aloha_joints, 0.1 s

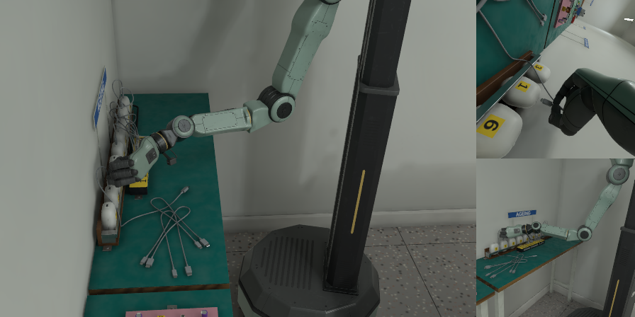R joints -38 15 81 42 -23 -121, 638 473 144, 93 25 -27, -25 97 4, 0, tips 22 46 129, 25 64 131, 8 54 76, -13 52 68. Torso joints 695. Base. Camera 91 1732 1114, 11 -82 -56, -99 -16 4
[-0.660, 0.258, 1.408, 0.736, -0.394, -2.120, 0.00, 0.022, 0.046, 0.129, 0.025, 0.064, 0.131, 0.008, 0.054, 0.076, -0.013, 0.052, 0.068, 0.695, 0.000, 0.000, 0.000]

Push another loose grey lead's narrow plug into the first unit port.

[-0.670, 0.257, 1.388, 0.739, -0.353, -2.136, 0.00, 0.023, 0.050, 0.127, 0.026, 0.059, 0.128, 0.008, 0.053, 0.076, -0.013, 0.052, 0.068, 0.695, 0.000, 0.000, 0.000]
